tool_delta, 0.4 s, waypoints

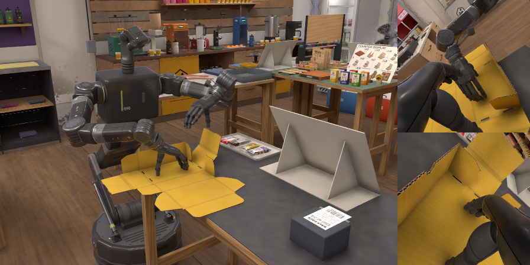R -125 628 1368, 3 100 0, 85 -3 53, 96, tips 15 -11 122, 21 104 125, 4 105 125, -13 105 122, -28 103 103. L -13 466 1464, -17 98 -12, 79 21 57, 96, tips 15 12 123, 21 -106 124, 4 -106 125, -12 -107 122, -28 -103 103. Base. Camera 643, -1 32 95, 100 2 0

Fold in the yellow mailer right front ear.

R502498498503502499497t500505501i500501500m501497502r500501500l500500500 L498500501500500500499t501500500i500500500m500501500r500500500l500500500 B500500500
